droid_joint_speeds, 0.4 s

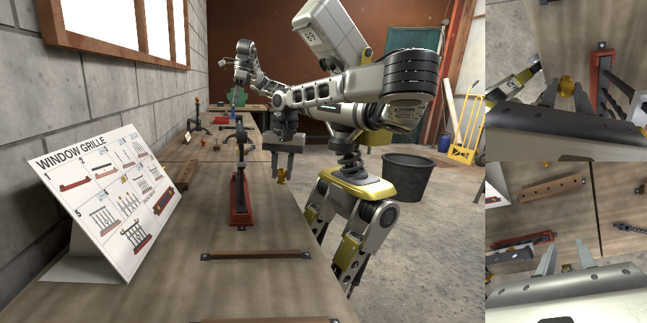R joints 129 75 -88 120 -71 115 -112, 324 -331 322, 19 -7 -98, -35 -94 0, 38. L joints 113 38 -108 121 -76 78 -51, 353 117 148, 0 -1 -100, 76 -65 1, 30. Torso joints 417. Base. Camera 729 725 408, -37 -88 -30, -92 38 1

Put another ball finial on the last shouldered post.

[0.00, 0.00, 0.00, 0.00, 0.00, 0.00, 0.00, 0.66, 0.33, -0.13, 0.36, -0.33, 0.52, 0.44, -0.40, 0.82, -0.001, 0.000, 0.000, 0.000]
